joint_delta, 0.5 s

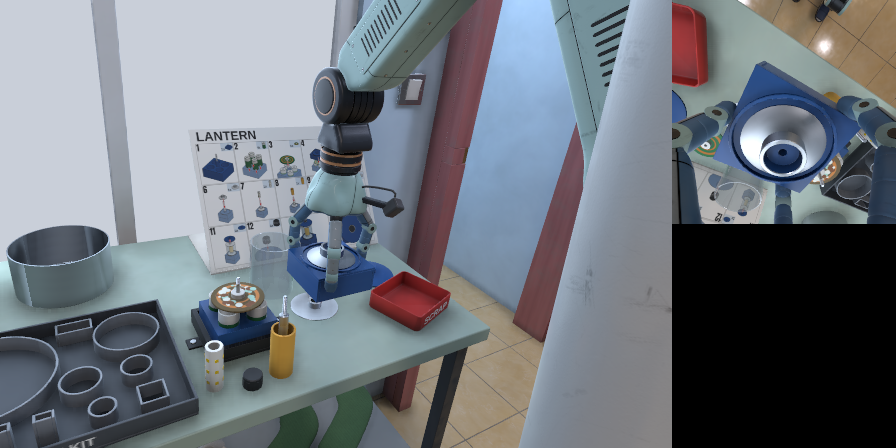R joints -6 18 113 0 44 -87, 430 48 159, -1 0 -100, -6 100 1, 106, tips 0 -56 147, 56 31 147, -54 30 147. Torso joints 309. Camera -107 358 503, 79 -46 -41, -46 -88 10

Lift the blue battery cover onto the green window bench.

R524604555496337485485t500513500i476489500m524488499
